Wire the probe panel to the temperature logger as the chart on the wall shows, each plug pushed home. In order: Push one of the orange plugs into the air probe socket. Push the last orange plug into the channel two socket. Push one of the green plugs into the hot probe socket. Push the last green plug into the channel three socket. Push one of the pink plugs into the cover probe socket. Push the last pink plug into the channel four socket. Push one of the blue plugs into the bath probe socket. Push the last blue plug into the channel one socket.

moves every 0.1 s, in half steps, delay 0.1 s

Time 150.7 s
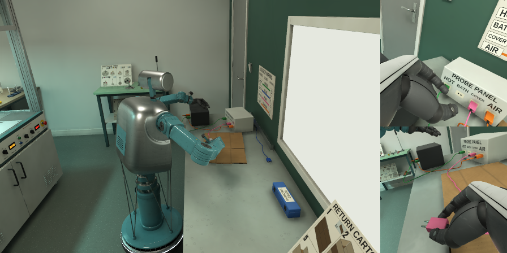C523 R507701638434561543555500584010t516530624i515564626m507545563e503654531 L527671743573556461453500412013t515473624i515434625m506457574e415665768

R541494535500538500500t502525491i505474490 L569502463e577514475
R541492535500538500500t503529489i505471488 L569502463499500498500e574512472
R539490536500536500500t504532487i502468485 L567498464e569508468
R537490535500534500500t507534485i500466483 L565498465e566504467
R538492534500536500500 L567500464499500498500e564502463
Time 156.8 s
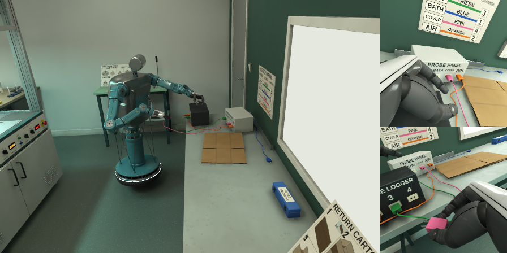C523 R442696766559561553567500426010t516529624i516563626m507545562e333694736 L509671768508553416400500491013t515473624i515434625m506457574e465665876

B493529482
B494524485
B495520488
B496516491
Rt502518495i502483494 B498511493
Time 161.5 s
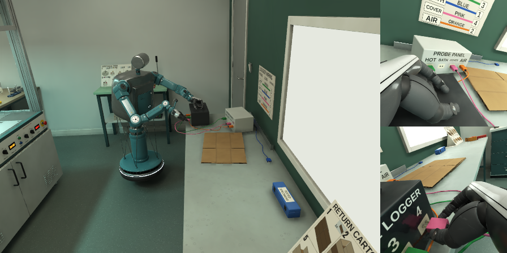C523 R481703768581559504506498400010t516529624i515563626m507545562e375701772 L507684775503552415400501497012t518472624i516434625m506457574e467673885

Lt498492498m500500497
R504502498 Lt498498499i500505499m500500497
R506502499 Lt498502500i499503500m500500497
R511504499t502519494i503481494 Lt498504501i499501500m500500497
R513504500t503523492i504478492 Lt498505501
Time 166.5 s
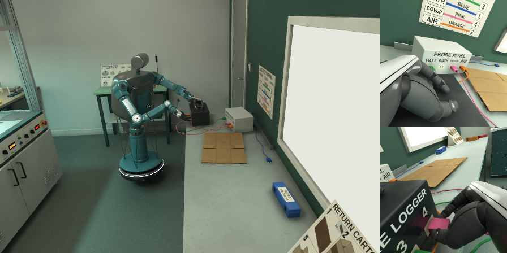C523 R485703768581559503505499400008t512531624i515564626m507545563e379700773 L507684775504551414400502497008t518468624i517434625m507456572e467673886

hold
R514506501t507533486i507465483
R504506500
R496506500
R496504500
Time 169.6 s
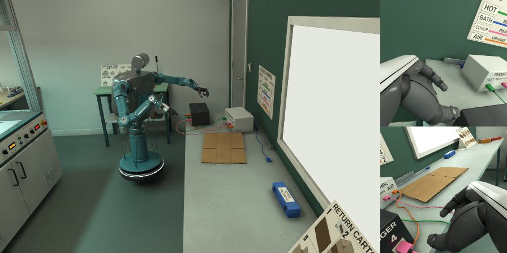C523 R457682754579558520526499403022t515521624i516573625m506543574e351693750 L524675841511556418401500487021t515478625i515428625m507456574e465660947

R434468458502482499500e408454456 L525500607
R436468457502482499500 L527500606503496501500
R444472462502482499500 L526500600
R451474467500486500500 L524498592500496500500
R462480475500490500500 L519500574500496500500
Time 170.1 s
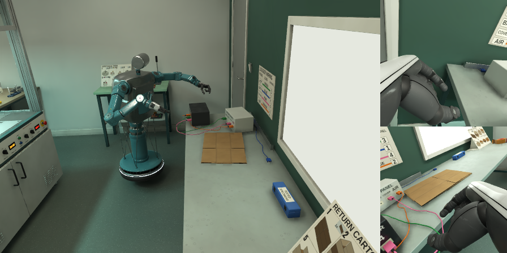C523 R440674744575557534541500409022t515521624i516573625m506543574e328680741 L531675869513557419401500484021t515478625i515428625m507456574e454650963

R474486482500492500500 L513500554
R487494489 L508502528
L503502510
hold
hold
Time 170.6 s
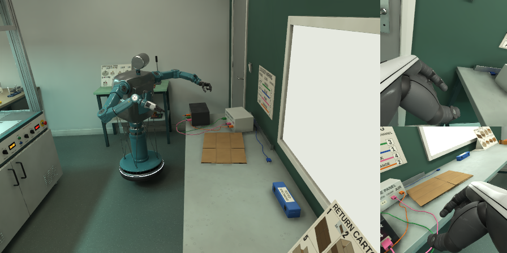C523 R435671741573558537545499411022t515521624i516573625m506543574e323676740 L533675879514557419401500483021t515478625i515428625m507456574e451648966

hold
B502498500
B506495499
B510491498
B514488498
B519485498
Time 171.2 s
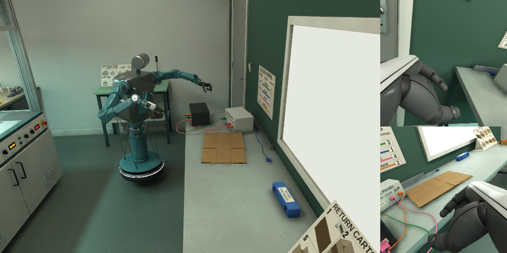C523 R436671737573558536545499411022t515521624i516573625m506543574e324676735 L534675874514557419401500483021t515478625i515428625m507456574e454648961

B523482497
B526479496
B529476496
B533472496
B536470495
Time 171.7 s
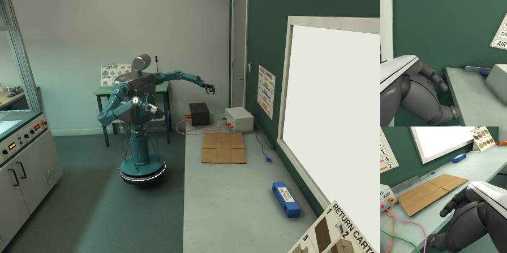C523 R441671719574558535544499410022t515521624i516573625m506543574e329676717 L541675855513557419401500484021t515478625i515428625m507456574e462648941

B539467494
B542465494
B545463494
B547461493
B549459493
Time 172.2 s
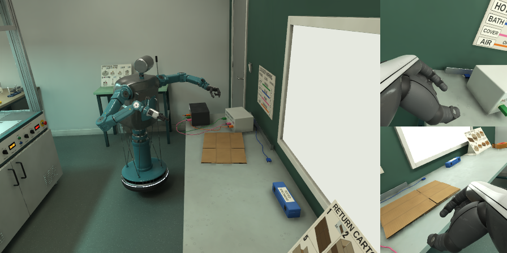C523 R448671685575558533541499409022t515521624i516573625m506543574e336676688 L552675818511557419401500487021t515478625i515428625m507456574e474648909

B551458493
B552457493
B553455492
B555454492
B556454492
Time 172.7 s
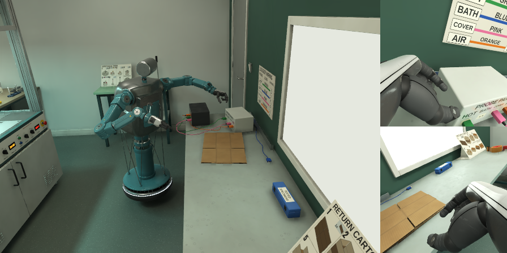C523 R455671650575558532539499408022t515521624i516573625m506543574e343676652 L562675781508557418401500490021t515478625i515428625m507456574e488648869

B556454492
L500500500 B555454492
B555454493
B555454493
B554455492
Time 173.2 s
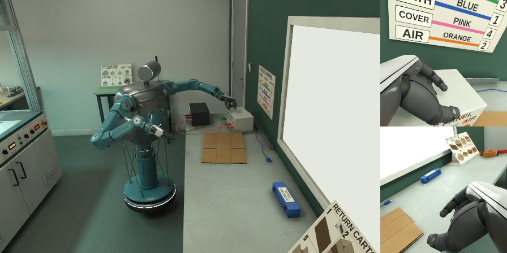C523 R462671609576558529536499407022t515521624i516573625m506543574e350676615 L573675736506557418400500493021t515478625i515428625m507456574e502648827

B552456492
B551457493
B550459493
B548461493
B545462494
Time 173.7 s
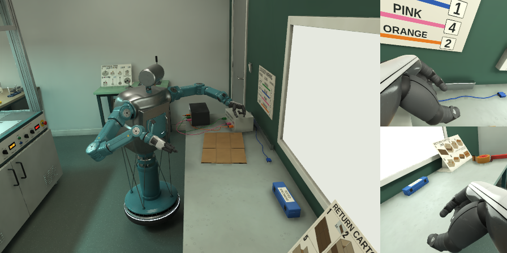C523 R467671570577558527533500406022t515521624i516573625m506543574e356676580 L582675694504557418400500496021t515478625i515428625m507456574e513648788

B542464494
B540467494
B537470495
B534472496
B530475496
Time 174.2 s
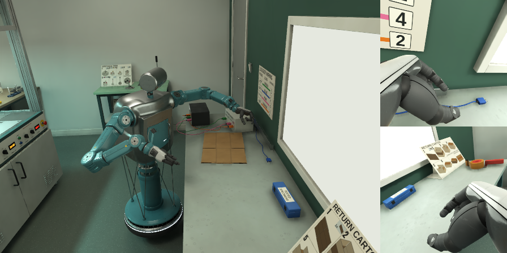C523 R471671540578558526531500405022t515521624i516573625m506543574e359676553 L588675662502557418400500498021t515478625i515428625m507456574e521648758

B526478496
B523481496
B519484497
B515488498
B511491499
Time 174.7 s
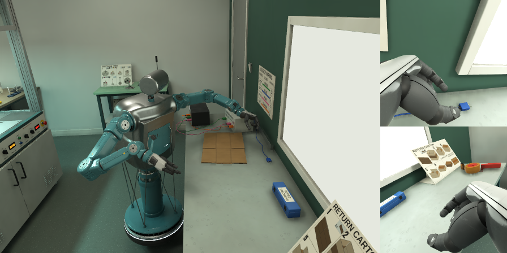C523 R472671523578558524530500405022t515521624i516573625m506543574e361676539 L591675643501557418400500499021t515478625i515428625m507456574e525648741

B507494499
hold
hold
hold
hold
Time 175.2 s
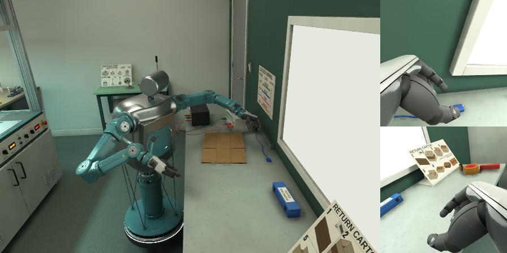C523 R472671520578558524530499405022t515521624i516573625m506543574e361676537 L591675639501557418400500499021t515478625i515428625m507456574e525648739

hold
L506514490
L514528479
L523544467
L528552460
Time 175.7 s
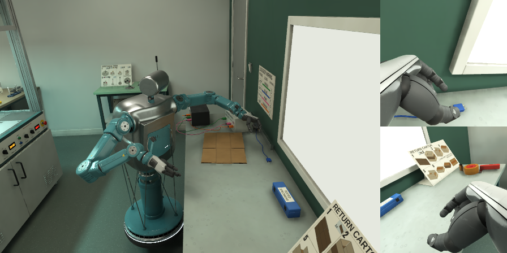C523 R472671520578558524530499405022t515521624i516573625m506543574e361676537 L593679636500557418400500499021t515478625i515428625m507456574e528652735

L532560454
L533562451
L533564451
L533566451
L533566451
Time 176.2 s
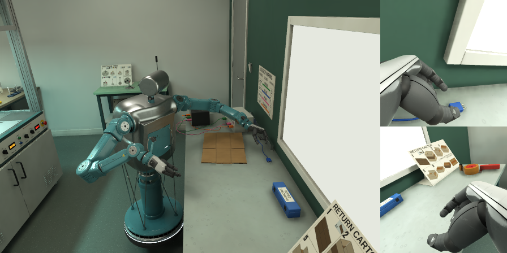C523 R472671520578558524530499405022t515521624i516573625m506543574e361676537 L603697622500557418400500500021t515478625i515428625m507456574e534664719

L532564454
L526560459
L518554466
L511544474
L504532482
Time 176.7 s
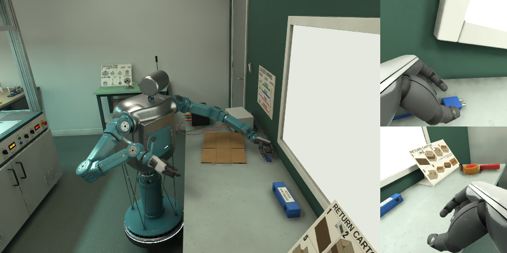C523 R472671520578558524530499405022t515521624i516573625m506543574e361676537 L608712613500557418400500500021t515478625i515428625m507456574e535672704

L502518492502500499500
hold
hold
Lt498500499
Lt498494499i499502500
Lt499492499i500504500
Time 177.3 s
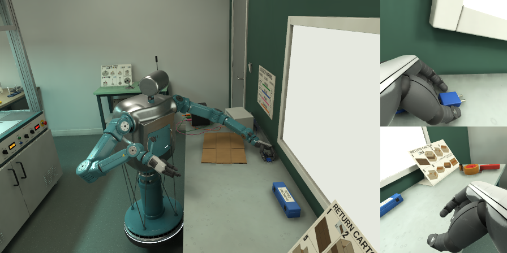C523 R472671520578557524530499405022t515521624i516573625m506543574e361676537 L609714611500557418400500500022t516479625i515428625m507456574e535673702

Lt499495500i500504500
Lt499496500i500505500
Lt499497500i500505500
Lt499496500i500506500
Lt499496500i500506500
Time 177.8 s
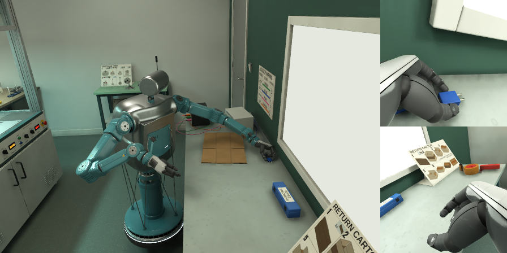C523 R472671520578557524530499405022t515521624i516573625m506543574e361676537 L609714611501557418400501500013t516472624i516432626m507456574e535673702

Lt499496500i500507500
Lt499494499i500508498
Lt501481494i503520493m500500498
Lt502470487i505531485m500500497
Lt503466485i506533484m500500497
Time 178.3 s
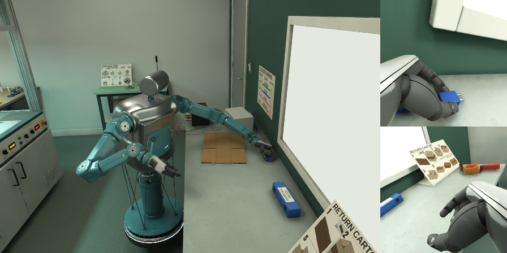C523 R472671520578557524530499405022t515521624i516573625m506543574e361676537 L609714611501557418400501500009t517470624i516436626m507456572e535673702

L497502499t502465485i505534484m500500497
L494486494m500500497e502492504
L491466487i506533484m500500497e505488504
L489442472t503468486i505531486m500500497e506486499
L486432457500498500500t502476491i503524491m500500497e509486486
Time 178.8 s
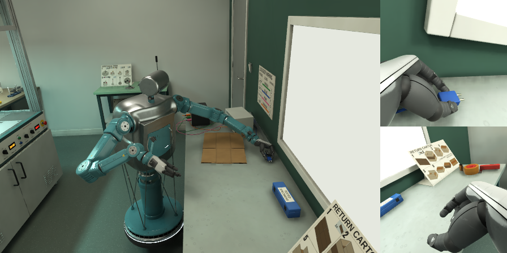C523 R472671520578558524530499405022t515521624i516573625m506543574e361676537 L607708608501558418400500500008t516470624i516436626m507456568e536671702

L484432445t501483495i502517495m500500497
L485434438t501484495m500500497
L486440435m500500497
L486442435500498500500i503518494m500499498
L486442435
